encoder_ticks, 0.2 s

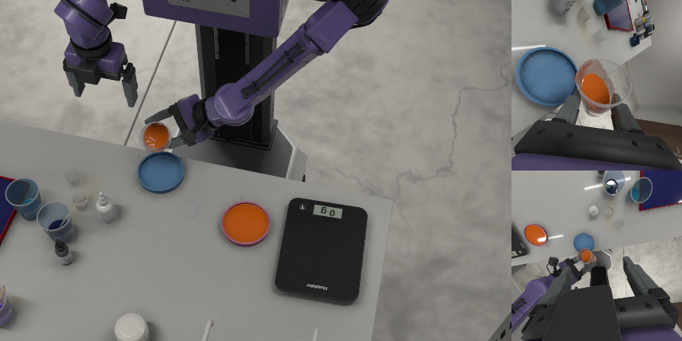R joints 152 -2 28 66 23 -107 60, 533 -80 300, 0 0 -100, 0 -100 0, 94. L joints 133 23 34 118 55 -20 115, 446 -30 72, 10 -80 -58, -51 -55 66, 53. Torso joints 733. Camera 1302 386 1359, -53 -12 -84, -23 97 1
3776,2027,2366,2798,2306,833,2732,94,3564,2315,2430,3390,2678,1816,3358,53,733

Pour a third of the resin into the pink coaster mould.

3776,2027,2366,2799,2306,834,2732,94,3565,2292,2406,3359,2694,1717,3464,51,733
